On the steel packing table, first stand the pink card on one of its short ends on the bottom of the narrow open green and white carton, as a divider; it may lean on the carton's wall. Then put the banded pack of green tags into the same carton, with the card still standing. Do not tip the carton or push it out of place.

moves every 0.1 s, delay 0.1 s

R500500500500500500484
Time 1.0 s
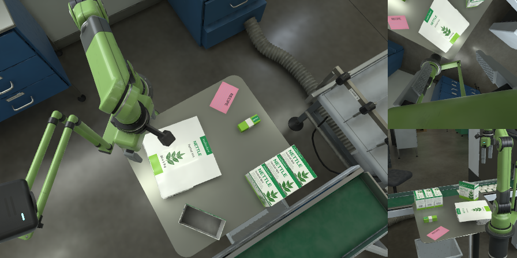C573 R470667295500600500475500403104

R505508506502505501500
R512522515506512503500
R520535524510519504500
R527545531512525505500
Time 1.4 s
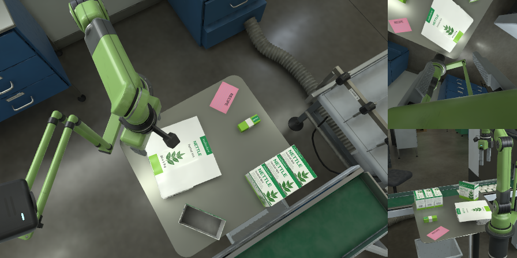C573 R474673299497600506464505407088

R530549535514527506500
R531550536514529506500
R532549536514529506500
R533549536514529506500
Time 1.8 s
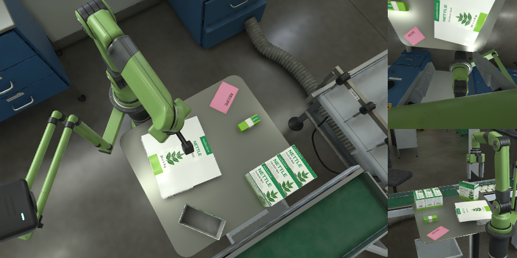C573 R486694314495596527429516431088

R533549535514529506500
R534549535514529505500
R535549535514530505500
R535548534514529505500
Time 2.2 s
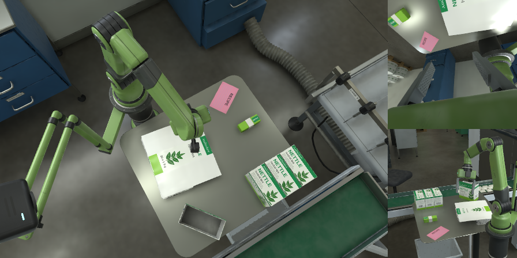C573 R501715329502588547406518470088

R536549533514530505500
R536549532514529505500
R536548531514529506500
R535546530513528505500
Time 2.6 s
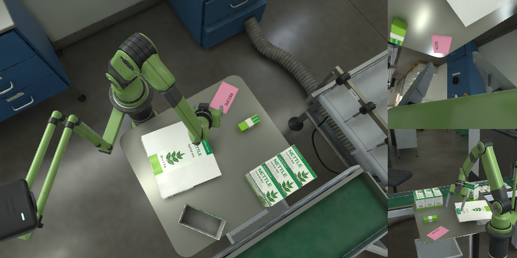C573 R515736344518577561402511514088

R530540525511524504500
R521529517508517503500
R513517509504511502500
R506506502501505500500
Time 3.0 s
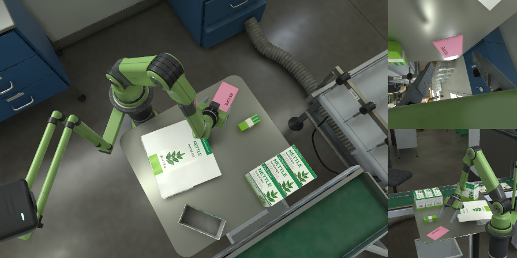C573 R526751354532570564410500544088

hold
hold
hold
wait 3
R502514504500500500497
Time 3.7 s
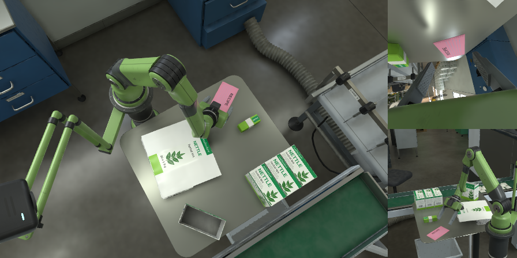C573 R527752354533570564412500547088

R503527508
R502529509500499500500
R502523506
R501515503
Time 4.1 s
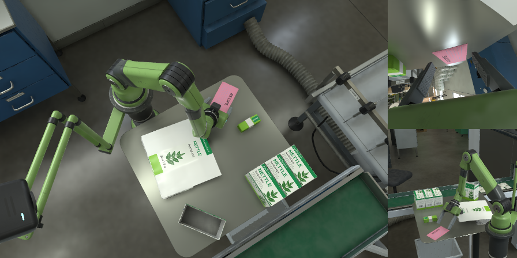C573 R528760356533569564411500546085

R500507501
R500503500
R500503500499500500490
R500503500499500500490
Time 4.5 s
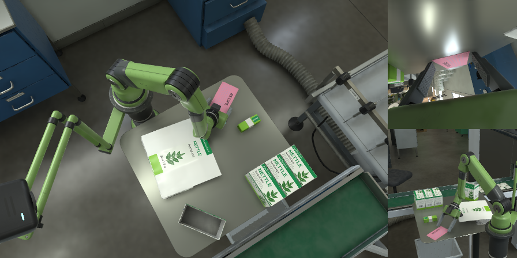C573 R528764357533569564411500546085

R500503500499500500490
R501503499500500500490
R501502500
hold
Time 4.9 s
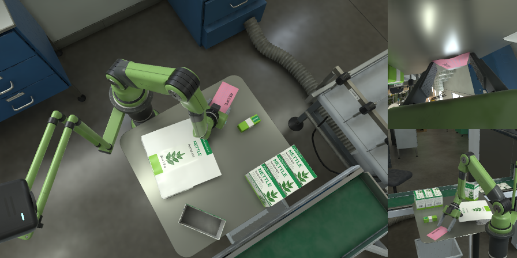C573 R528764357533569564411500546071

hold
hold
R500485500
R500468499499500500500
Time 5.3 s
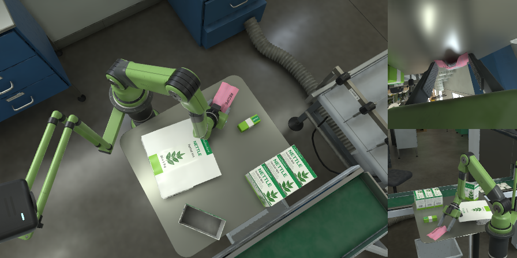C573 R528764357533569564411500546069

R499454492497500501500
R497449484494500503500
R495450472490500505500
R493455461486499507500
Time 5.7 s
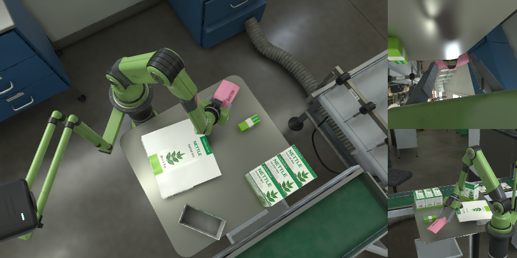C573 R528747354532573561411500546069

R491460451483499508500
R490464445481499509500
R490467443481499509500
R490468441480499509500
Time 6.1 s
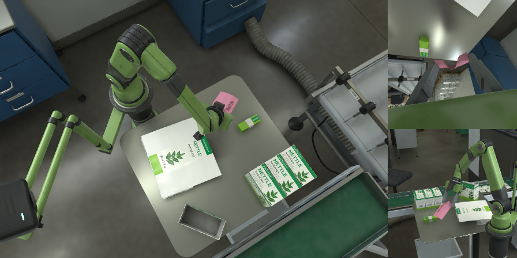C573 R524729334522588542410501544069

R490469438479499510500
R489471436478499510500
R488474434478499510500
R488476433477499511500
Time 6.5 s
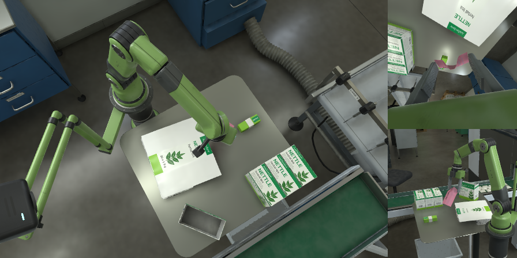C573 R520716309509598515410502543069

R488477431476499511500
R488478430476499511500
R488481431476499511500
R488482431476498511500
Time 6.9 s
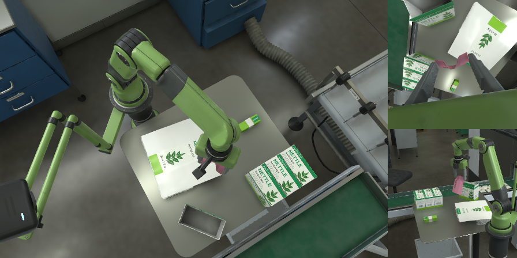C573 R514706281494598482409502541069

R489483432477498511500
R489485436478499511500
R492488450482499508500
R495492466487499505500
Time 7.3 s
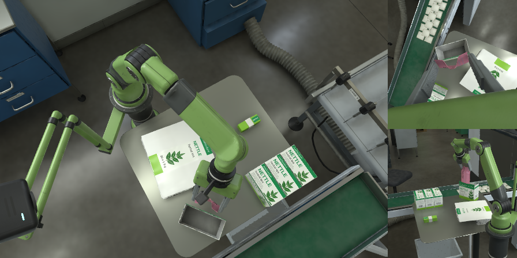C573 R509699253480585452408500539069

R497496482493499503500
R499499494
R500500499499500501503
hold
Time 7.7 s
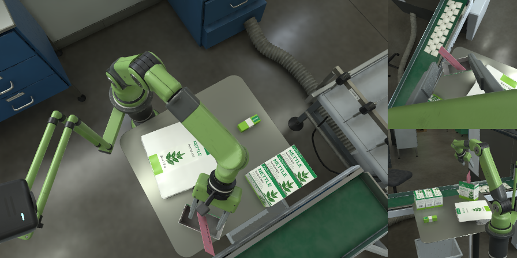C573 R508696244477578442407500538068

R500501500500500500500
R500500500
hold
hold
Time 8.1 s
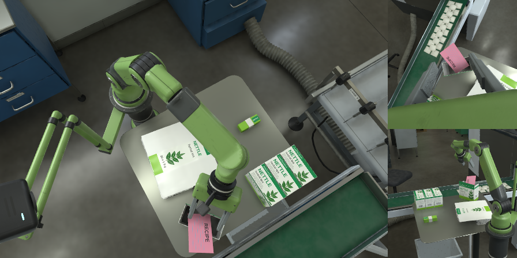C573 R508697244476578442407500538071

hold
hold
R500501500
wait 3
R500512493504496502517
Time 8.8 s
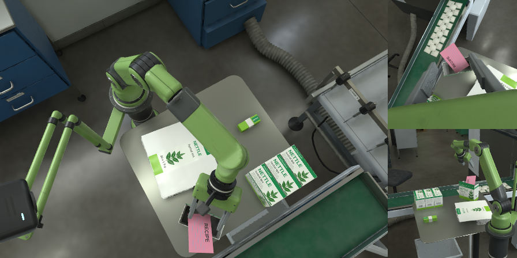C573 R508697244476578442407500538071

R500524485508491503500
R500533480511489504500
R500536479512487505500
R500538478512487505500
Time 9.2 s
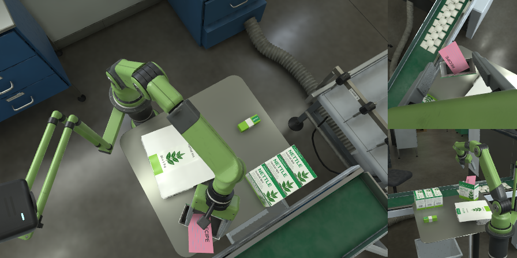C573 R508705239479582447404493528088

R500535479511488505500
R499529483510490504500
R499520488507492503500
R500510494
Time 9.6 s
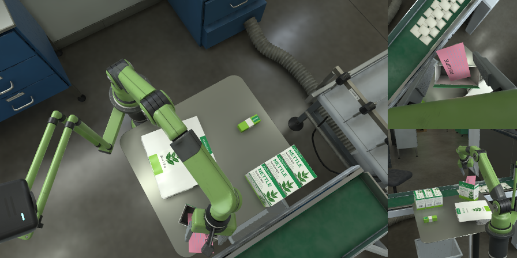C573 R508720230481589458402483509088

R500504498501499500500
hold
hold
hold
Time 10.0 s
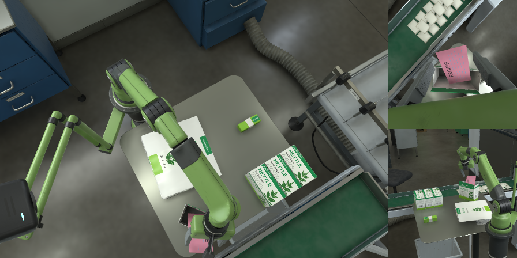C573 R507723229481590461402482505088

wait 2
R498511495
R495521490501501500500
R494523490
R496517492
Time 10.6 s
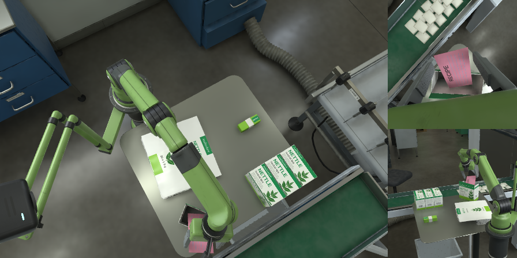C573 R506728226481590462402482505088

R498509496
hold
hold
R500500500500500500482
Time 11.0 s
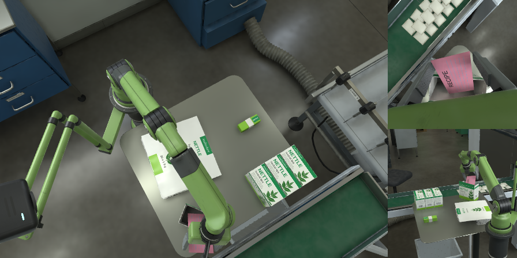C573 R505732225481590462402482506088

hold
hold
hold
hold
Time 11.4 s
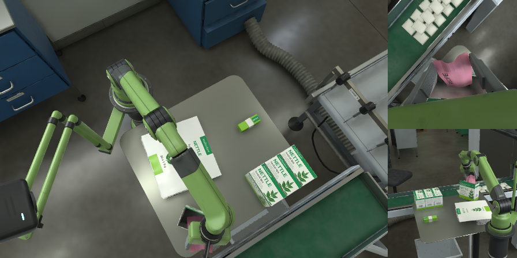C573 R505731225481590462402482506071

hold
hold
R500496500
R500492500
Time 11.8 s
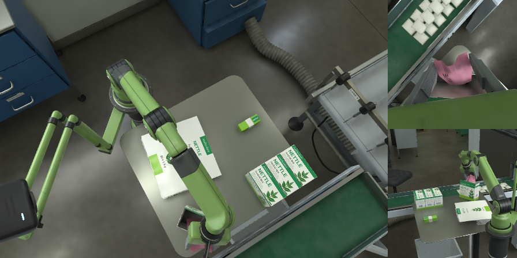C573 R505731225481590462402482506071

R500489500
R500489500
R500489500
R500491500
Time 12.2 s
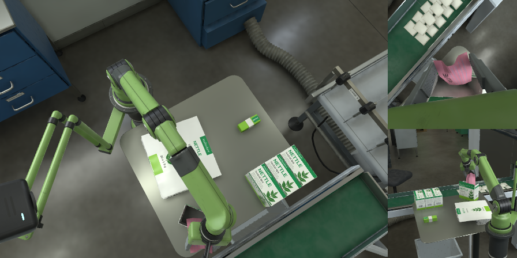C573 R505727225481590462402482505071

R500494500
hold
R500499500
hold
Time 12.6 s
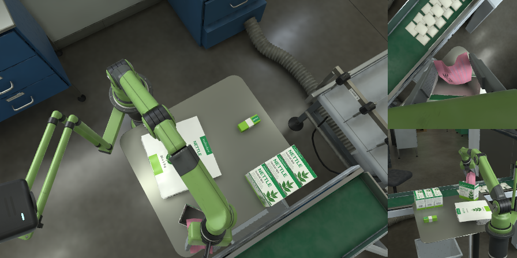C573 R505725225481590462402482505071

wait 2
R501488502
R502475505
R503469507
R503469508
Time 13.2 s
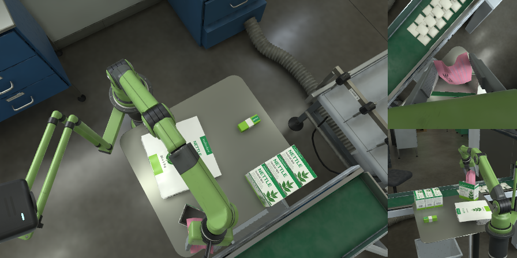C573 R506720226481590461402482505071

R503469509
R504469511
R505472512
R505476511
